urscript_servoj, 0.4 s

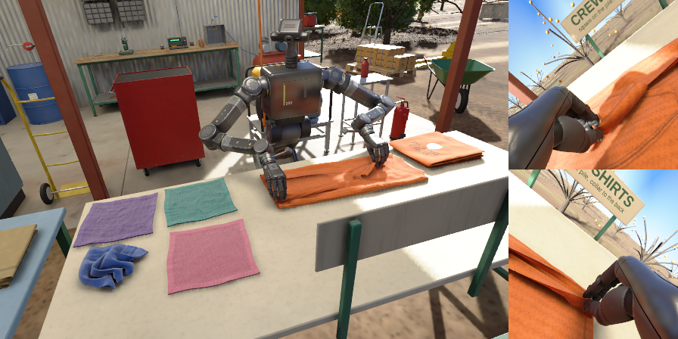R joints 41 51 -48 105 11 -51 58, 588 -270 835, 42 0 -91, 91 0 42, 0, tips 15 39 124, 22 51 126, 5 49 126, -13 47 122, -27 48 109. L joints 37 55 -55 125 0 -64 71, 500 219 838, 42 0 -91, -91 0 -42, 0, tips 15 -40 125, 22 -53 126, 4 -48 126, -13 -47 122, -28 -49 109. Torso joints 250. Base. Camera 1537 -615 1516, -85 21 -48, 28 96 -6
servoj([0.7091, 0.8972, -0.8421, 1.8387, 0.1843, -0.8817, 1.0192]) # right
rq_move(255) # right
set_thumb([0.015, 0.039, 0.124]) # right
set_index([0.022, 0.051, 0.126]) # right
set_middle([0.005, 0.049, 0.126]) # right
set_ring([-0.013, 0.047, 0.122]) # right
set_little([-0.027, 0.048, 0.109]) # right
servoj([0.6399, 0.9682, -0.9556, 2.1735, 0.0070, -1.1125, 1.2365]) # left
rq_move(255) # left
set_thumb([0.015, -0.040, 0.125]) # left
set_index([0.022, -0.053, 0.126]) # left
set_middle([0.004, -0.048, 0.126]) # left
set_ring([-0.013, -0.047, 0.122]) # left
set_little([-0.028, -0.049, 0.109]) # left
set_torso([0.250])
set_base([0.000, 0.000, 0.0000])

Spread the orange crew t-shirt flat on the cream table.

servoj([0.7027, 0.9005, -0.8403, 1.8452, 0.1797, -0.8829, 1.0238]) # right
set_thumb([0.021, 0.080, 0.100]) # right
set_index([0.018, 0.024, 0.112]) # right
set_middle([0.005, 0.036, 0.118]) # right
servoj([0.6262, 0.9773, -0.9563, 2.1901, -0.0015, -1.1202, 1.2419]) # left
set_thumb([0.022, -0.084, 0.098]) # left
set_index([0.018, -0.026, 0.112]) # left
set_middle([0.006, -0.035, 0.119]) # left
set_base([0.000, 0.000, 0.0001])
